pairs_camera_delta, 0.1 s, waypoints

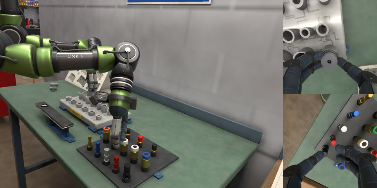R -68 132 593, -8 94 32, 7 -32 95, 23, tips 0 -20 145, 12 19 146, -12 19 146. L -278 -36 1134, -6 95 30, -50 -28 82, 24, tips 0 22 145, 12 -20 146, -12 -20 146. Base. Camera 440, 9 -94 -32

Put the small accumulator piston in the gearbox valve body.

R: position x=+0 y=+0 z=+0 grip=+1 thumb thumb_x=+0 thumb_y=+0 thumb_z=+0 index index_x=+0 index_y=+0 index_z=+0 middle middle_x=+0 middle_y=+0 middle_z=+0 | L: position x=+1 y=+4 z=+2 grip=-14 thumb thumb_x=+0 thumb_y=-12 thumb_z=-4 index index_x=+0 index_y=+10 index_z=-3 middle middle_x=+0 middle_y=+10 middle_z=-3 | base forward=+0 left=+1 turn_left=+0.0
